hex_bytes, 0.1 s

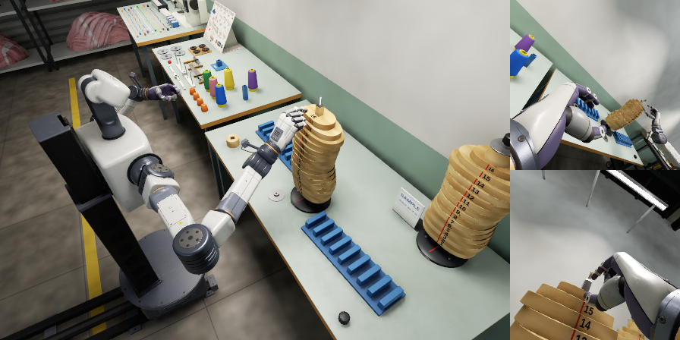R 124 568 835, 80 10 59, 8 -100 5, 18, tips 17 23 124, 17 67 126, 7 45 63, -11 43 56, -22 42 51. L -429 716 1279, 65 -1 -76, -76 8 -65, 44, tips 15 -17 125, 23 -76 126, 6 -77 125, -10 -40 66, -21 -39 59. Base. Camera 998, -4 69 72, 100 6 0

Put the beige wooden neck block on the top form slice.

89A7C77E38B6814807D537F280B7FE80080080080080380F8008088118067F1815800800800800800800892800800800800800800800800800800800800800800800800800800
